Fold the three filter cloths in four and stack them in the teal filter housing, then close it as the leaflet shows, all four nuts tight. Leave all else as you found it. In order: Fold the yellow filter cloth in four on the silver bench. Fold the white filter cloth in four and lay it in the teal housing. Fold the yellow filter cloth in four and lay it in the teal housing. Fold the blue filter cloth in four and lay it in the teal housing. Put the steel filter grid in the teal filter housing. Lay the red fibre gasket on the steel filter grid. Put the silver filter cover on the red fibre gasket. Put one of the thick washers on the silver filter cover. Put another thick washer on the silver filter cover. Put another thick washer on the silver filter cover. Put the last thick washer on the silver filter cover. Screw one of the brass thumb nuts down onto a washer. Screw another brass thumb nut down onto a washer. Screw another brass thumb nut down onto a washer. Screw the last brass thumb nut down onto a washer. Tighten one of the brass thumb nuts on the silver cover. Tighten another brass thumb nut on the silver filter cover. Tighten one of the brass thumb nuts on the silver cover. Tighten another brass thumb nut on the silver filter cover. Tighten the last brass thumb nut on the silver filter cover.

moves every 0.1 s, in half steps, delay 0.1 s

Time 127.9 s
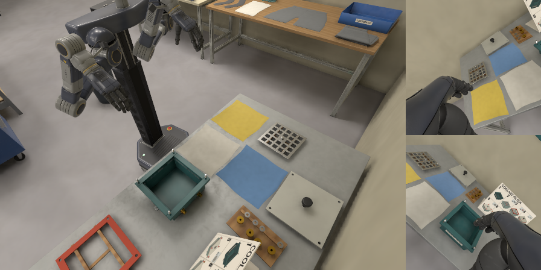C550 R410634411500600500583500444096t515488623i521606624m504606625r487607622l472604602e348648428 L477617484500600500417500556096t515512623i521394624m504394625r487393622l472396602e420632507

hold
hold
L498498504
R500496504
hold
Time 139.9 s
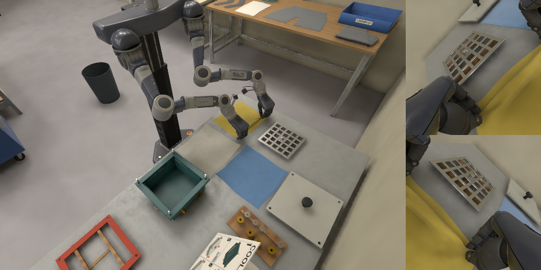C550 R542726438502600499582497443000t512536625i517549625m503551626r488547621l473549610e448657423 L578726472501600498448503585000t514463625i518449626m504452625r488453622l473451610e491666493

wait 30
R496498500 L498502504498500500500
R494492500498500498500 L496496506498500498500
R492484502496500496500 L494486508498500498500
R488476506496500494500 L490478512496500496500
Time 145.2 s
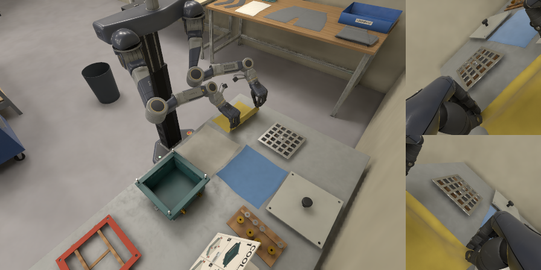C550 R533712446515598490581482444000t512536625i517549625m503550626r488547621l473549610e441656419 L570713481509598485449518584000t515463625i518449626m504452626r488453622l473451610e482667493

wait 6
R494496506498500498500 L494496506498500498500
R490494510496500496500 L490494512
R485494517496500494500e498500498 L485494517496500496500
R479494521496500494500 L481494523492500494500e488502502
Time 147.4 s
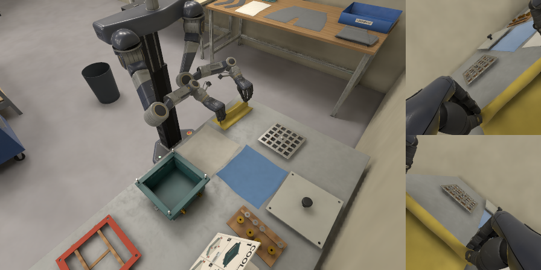C550 R517716463533592477575460448000t513536625i517549625m504550625r488547621l473549610e438666423 L555716498521592466452540578000t515463625i518449626m504452626r488453622l473451610e465681508

R485526515496500494500 L485526517492502496500e483516529
R488524512496500494500 L489524514494502496500e489512520
R490520510496500494500 L490520510496500496500e491508516
R492512506 L494514506496500498500e491506514
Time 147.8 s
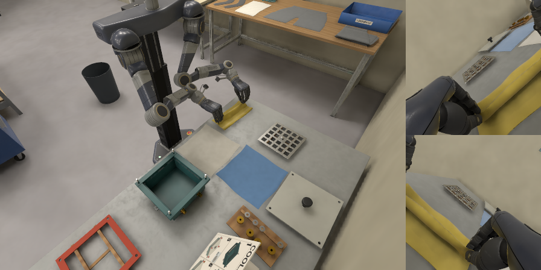C550 R515721466538589474573454449000t513536625i517549625m504550625r488547621l473549610e438670426 L552721501523589461454545576000t515463625i518448626m504452626r488453622l473451610e462684514

R494506504498500498500 L496508504e496506510
R498502502
hold
hold
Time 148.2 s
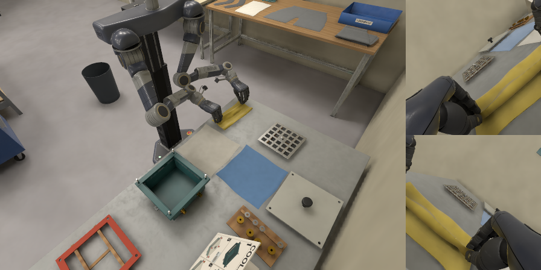C550 R514723466539588473572453450000t513536625i517549625m504550625r488547621l473549610e438671427 L551723501524588460454547576000t515463625i518448626m504452626r488453622l473451610e460685516

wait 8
Rm501495497l500501500 L500498502t503476491l500499500
R498498500t504514495i503494498m501501499r499506501l499505500 L500496502t502486494i502506497m501500498r499494500l499495500
R498496500t503499499i504508501m500512500r500512501l497515501 Lt501502498i502492500m500487500r499486500l497485501
Rt502489500i502517501m500513500r499523502l499519500 L498496502t500512500i502486500m500483500r500484500l499481500
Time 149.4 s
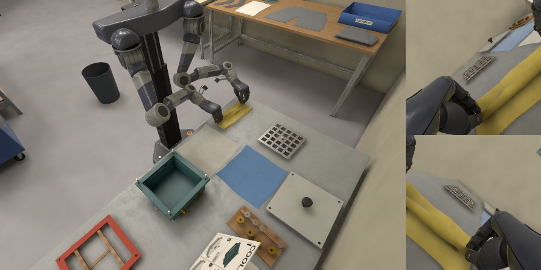C550 R514722466539588473572453450000t514537624i519550625m504552625r487550622l472552610e438671427 L552723501524588460454547576000t516462624i520447626m504450625r487450622l472448610e460685516

R498496502t501486500i501519500m500515500r500517500 Lt499515501i501483500m500485500r500484500
Rt500489500r501509499l501508499 Li501489500m500490500r501490500l501492499
R500496502t500496500i501505499r501502499l501504499 L498498500t500505500l501496499
Ri500501500 L498496500t500501500
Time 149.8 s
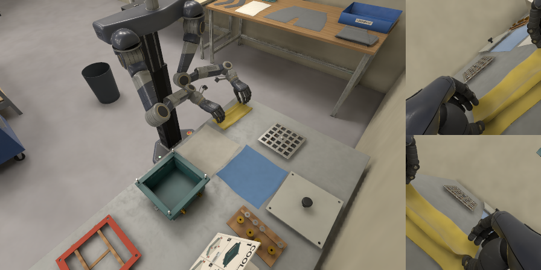C550 R514722466539588473572453450029t515525624i521569626m504568625r487569622l472569609e438671427 L552722501524588460454547576029t515475625i521431625m504432625r487431622l471431609e460685516

hold
hold
hold
R500504500506500510500 L500504500508500506500
R502508498513500520500 L500508498518500511500
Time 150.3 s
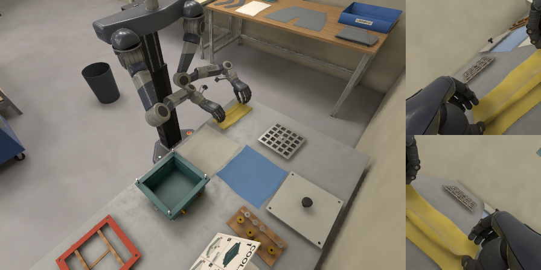C550 R514722466539588473572453450030t515524624i521569626m504569625r488569622l472571609e438671427 L552722501524588460454547576030t515476625i521431625m504431625r488431622l472429609e460685516

R504508498517500523500 L502508498525500513500
R502508498517500523500e502486490 L502508498525500513500
R502508498515500521500 L502508498523500513500
R504508498513500520500 L500508498521500513500
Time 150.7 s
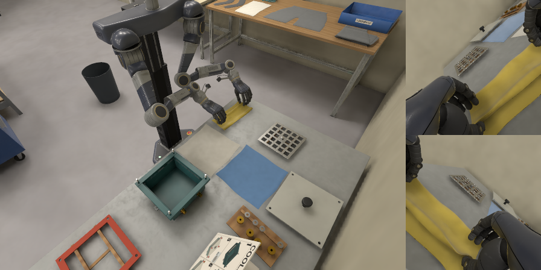C550 R514724466524596483578471445030t515524624i521569626m504569625r488569622l472571609e438669425 L552724501515596475451529582030t515475625i521431625m504431625r488431622l472429609e461687517

R502506500509500514500 L498504500514500507500
L498500502
R498498502 L498500502500500500500
hold
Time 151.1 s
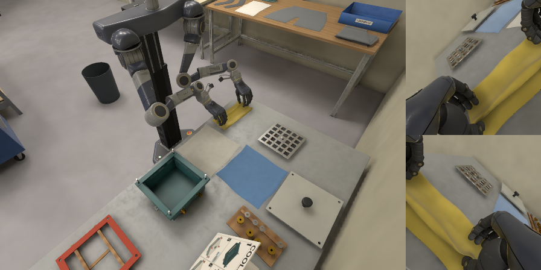C550 R515725466514598490581483444029t515525624i521569626m504569625r488569622l472571609e438668425 L552725501509599485449517584029t515475624i521431625m504431625r488431622l472429609e463688518

Rt500504500i500495500m500496500r500495500l500496500 Lt500495500i500505500m500504500r500505500l500504500
Rt500505500i500494500m500495500l500495500 Lm500505500l500505500
Rt500505500i500494500m500495500r500495500l500495500 Lt500495500i500505500m500505500r500506500l500505500
Rt500504500i500494500m500495500r500495500l500495500 Lt500495500i500506500m500505500r500506500l501505500
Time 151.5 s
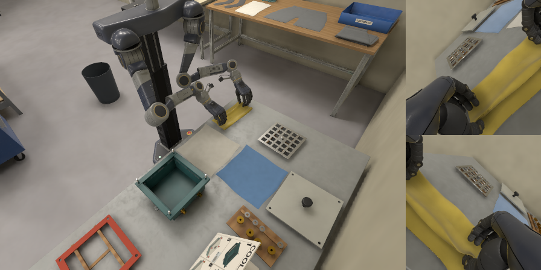C550 R515725466514598490581482444023t515527624i521565626m504566625r488565622l472568609e438668425 L552726501509598485449517584022t515472624i521435626m504434625r488434622l472432609e463688518

Rt500504500i500494500m500495500r500495500l500495500 Lt500496500i500505500m500505500r500506500l501505500
Rt500504500i500493500m500495500r500494500l501495500 Lt500495500i500506500m500505500r500506500l500504500
Rt500504500i500493500m500495500r500494500l501495500 Lt500495500i500506500m500506500r500506500l500504500
Rt500504500i500493499m500495500r500494500l500496500 Lt500495500i500506500m500506500r500506500l500504500
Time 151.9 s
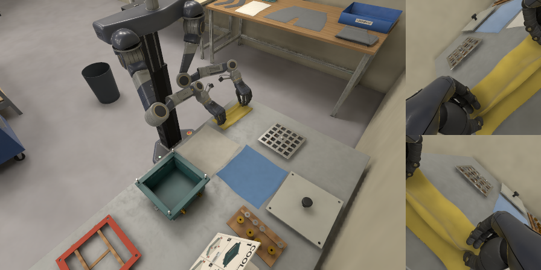C550 R515725466514598490581482444011t515532624i521558626m504560625r488559622l472562609e438668425 L552726501509598485449517584011t515466625i521441626m504440626r488441622l473438609e463688518

Rt500504500i500493499m500495500r500494500l500496500 Lt500495500i500506500m500506500r500506500l500504500
Rt500505500i500494499m500495500r500494500l500496500 Lt500495500i500506500m500506500r500506500l500504500
Rt500505500i500495499m500495500r500494500l500496500 Lt500495500i500507499m500506500r500506499l500504500
Rt500506500m500494500r500495499l500496500 Lt500493499m500506499l500504500
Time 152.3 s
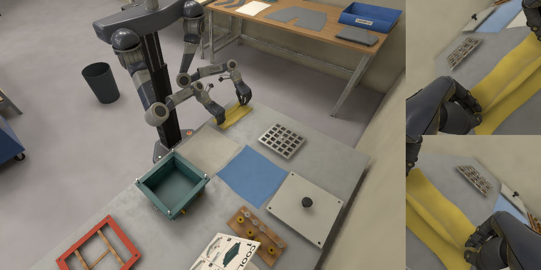C550 R515725466514598490581482444002t515536625i521551626m504554626r488552622l472556609e438668425 L552726501509598485449517584000t515461625i522447626m504447626r488449622l472443609e463688518

Rt500507499m500494499l500496500 Lt500492499l500504500
Rt500512496i499493497m500496498l500495500 Lt500492497i499506498r500501500l500505500
Rt501521492i499488495m501494496 Lt501484494i498511496m501505498
Rt502528489i498484493m501492495 Lt502476490i497515494m501507496
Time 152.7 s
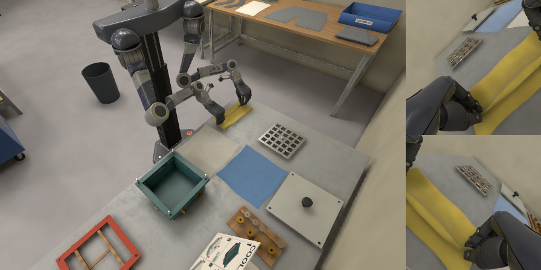C550 R515725466514598490581482444000t515536626i521551626m504551627r488547621l472551609e438668425 L552726501509598485449517584000t515460626i522448626m503450626r488453621l472448609e463688518

Lt503474489i497515494m501507496
hold
Rt502526489
hold
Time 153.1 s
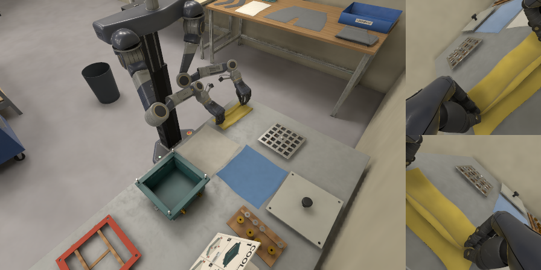C550 R515725466514598490581482444000t516537625i522551626m504552626r488547621l472549609e438668425 L552726501509598485449517584000t513460625i517449625m504452625r488453621l472451609e463688518

hold
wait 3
R500490500 L500490498
R504482496502500500500 L504480496
R506472492502500502500 L506472494502500502500
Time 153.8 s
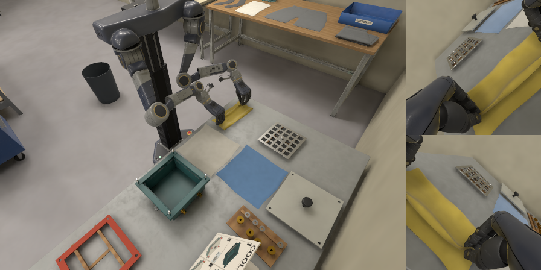C550 R515725466514598490581482444000t516537625i522551626m504552626r488547621l472549609e438668425 L552725501509598485449517584000t513461625i517449625m504452625r488453621l472451609e463688518

R510466490e506478488 L510466490
R513460485502500502500 L515462485502500502500
R517458483502500504500 L517460481502500502500
R521462479 L519462477504500502500
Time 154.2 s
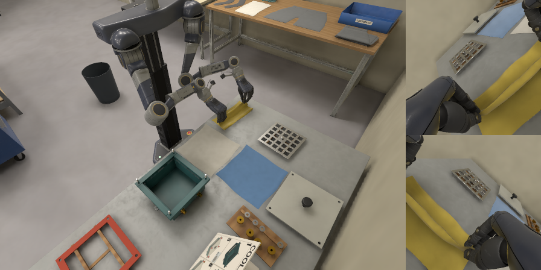C550 R517718463513599491581484443000t516537625i522551626m504552626r488547621l472549609e439664422 L554718498508599486449516585000t514460625i517449625m504452625r488453621l472451609e467688517

R523466475502500502500 L523464475
R525470471502500502500e506474488 L527470471502500500500
R527474469502500502500 L529474469502500500500
R531480469502500502500 L529480467502500502500
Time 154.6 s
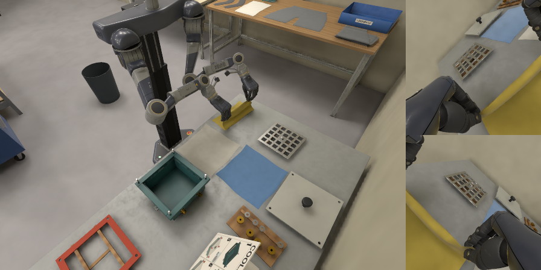C550 R522710458511599493581487443000t516537625i522551626m504552626r488547621l472549609e440659420 L559711493506599489449513585000t514460625i517449625m504452625r488453621l472451609e474687513

R533486467502500504500 L531486467502500502500
R531496467 L533494465502500500500e531476469
R531502467502500502500 L533502465502500500500
R531510467502500502500e510490500 L531510465504500502500
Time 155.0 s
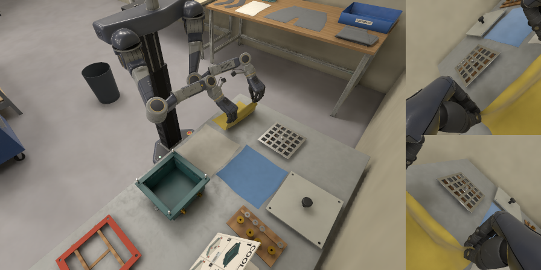C550 R529708450508599494582490443000t516537625i522551626m504552626r488547621l472549609e441656419 L567708485505599491449510585000t514460625i517449625m504452625r488453621l472451609e481683507

R531516469502500502500 L529518467
R527524471 L527524471502498500500
R523528473502500502500 L525528473502498500500
R521534477 L521532475502500500500
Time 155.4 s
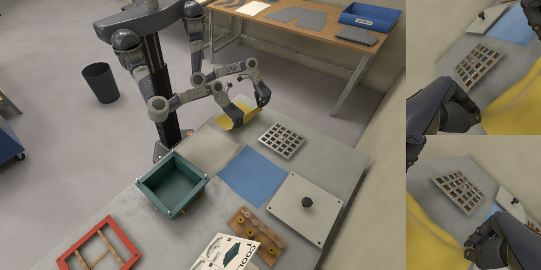C550 R536711443506600496582493443000t516537625i522551626m504552626r488547621l472549609e443655420 L573712478503600494448507585000t514460625i517449626m504452625r488453621l472451609e487680504

R519538481500500502500 L519536479502500502500
R513538483500500502500e512506512 L515538483502500502500
R510534488502500502500 L512534488502500500500
R508526492 L506526492
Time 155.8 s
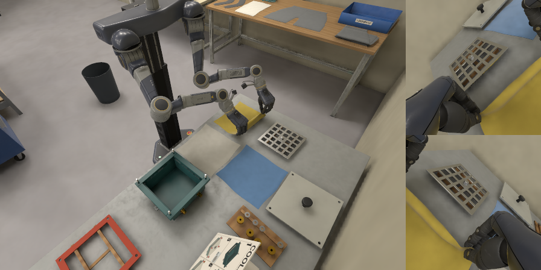C550 R540720438504600497582495443000t516537625i522551626m504551626r488547621l472549609e445657422 L578720473502600496448504585000t514460625i517449626m504452625r488453621l472451609e490679504

R504518496500500500500 L502520496
R500508500500500500500 L500510500500500500500
hold
hold
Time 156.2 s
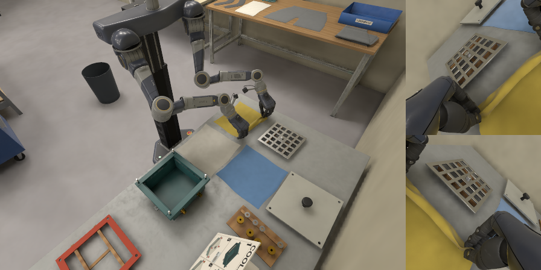C550 R542724437503600498582496443000t516537625i522551626m504551626r488547621l472549609e446658423 L579725471502600496448504585000t514460625i517449626m504452625r488453621l472451609e491680504

Rt502525490i497485494m500492496 Lt504475490m501506497r500499500
Rt501515494i498494497m500500498r499508502l498507502 Lt503486494i503506498m500498499r499492501l498493502
Rt500495499i500512501m500513500r499518502l498518502 Lt502507499i503490501m500487500r499482502l498483502
Rt501481499i502523501m501527501r500527501l499525501 Lt501521499i503476500m500475501r499472501l501472500
Rt500477500i501526499m501522500r500519499l502522499 Lt500524500i501476500m501480501r500481499
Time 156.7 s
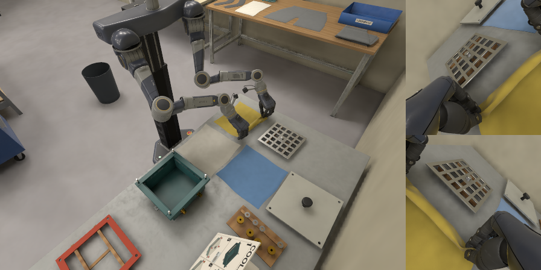C550 R542724437503600498582496443001t515538625i520553626m504554625r487555623l470556611e446658423 L579725471502600496448504585000t515461624i520447626m504448625r487445622l470443611e491680504

Rt500483500i500518498m500513499r501509498 Lt500518500i501482499m500484500r501491498
Ri500507499m500504499r501506499l502507499 Lt500507500r501495499l501495499
Rt500499500i500501500l501503499 Li500498499
Ll500499500
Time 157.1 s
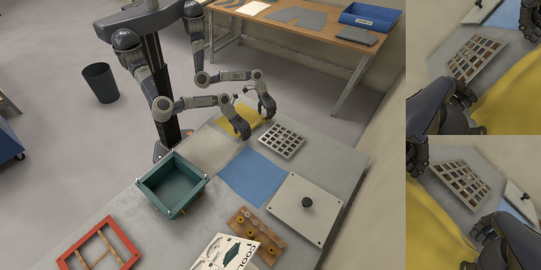C550 R542724437503600498582496443046t515517624i521578625m504577625r487574621l472578610e446658423 L579725471502600496448504585045t515484624i521423626m504424626r487426621l472421609e491680504

R498500500
Lr500499500
hold
hold
R496488504 L498490502
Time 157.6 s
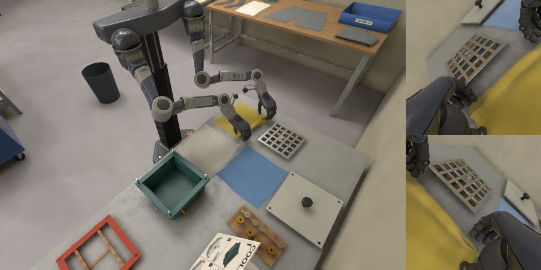C550 R542724437503600498582496443046t515517625i521577626m504577625r488577622l473580609e446658423 L579725471502600496448504585046t515484625i521423625m504423626r487422621l472420609e491680504

R494478506 L496480504e502490490
R492472508 L490472508
R486474511 L486472513
R481484517 L483482519
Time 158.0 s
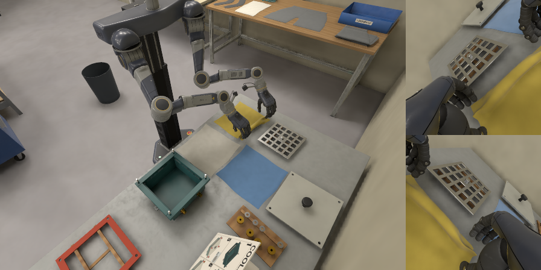C550 R541721438503600498582496443046t515517625i521577626m504577625r488577622l473580609e446657422 L579721472502600496448504585046t515484625i521423625m504423626r487422621l472420609e491679503

R477494523e496498496 L479494523
R473500529500500502500 L473500527
R469500529 L469502533502500502500
R467502533 L467502533
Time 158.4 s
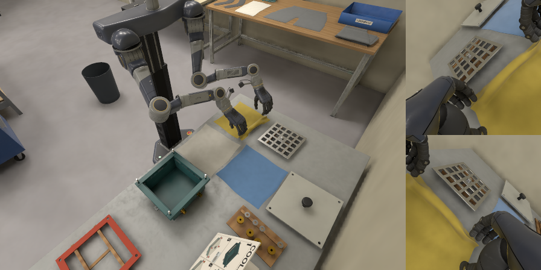C550 R536719443503600498582496443046t515517625i521577626m504577625r488577622l473580609e444657421 L573719478502600497448504585046t515484625i521423625m504423626r487422621l472420609e487681505

R467502533 L467502531e476512513
R473502527 L473502527
R481502519 L481500519
R488502512 L488500512
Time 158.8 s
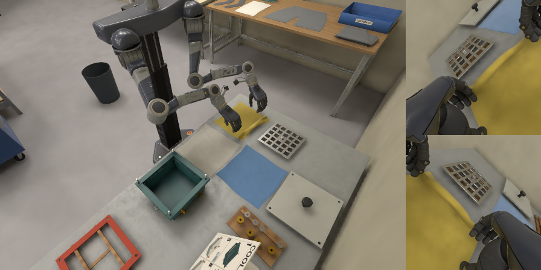C550 R530719449503600498582496443046t515517625i521577626m504577625r488577622l473580609e441660421 L567720484501600497448503585046t515484625i521423625m504423626r487422621l472420609e481684509

hold
hold
hold
R500502500 L498504500
R500512498 L500514498
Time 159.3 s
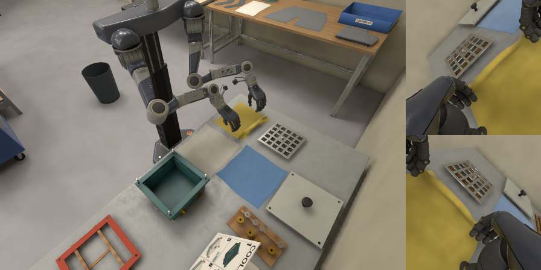C550 R529720450503600498582497443046t515517625i521577626m504577625r488577622l473580609e441660421 L566720485501600497448503585046t515484625i521423625m504423626r487422621l472420609e480685510

R500520496 L500522498
R500522496 L498524498
R500518496 L498522498
R500512498 L500520498
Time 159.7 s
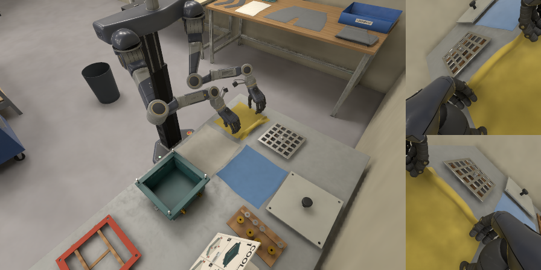C550 R529723449502600498582497443046t515517625i521577626m504577625r488577622l473580609e440662422 L567724484501600497448503585046t515484625i521423625m504423626r487422621l472420609e480686511

R502508496 L500520498
R502508496 L498522498
R500508498 L498522498
L500516500t502498500
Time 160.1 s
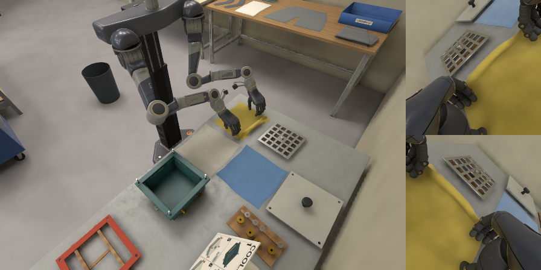C550 R529726448503600498582497443046t515517625i521577626m504577625r488577622l473580609e440663423 L567727483502600497448503585048t514485624i521423625m504423626r487422621l472420609e480687512

L502510502
R502502500 L500508502
R500504500 L500506502t503497501m501499500
R500504500500500500500 Lt503496501
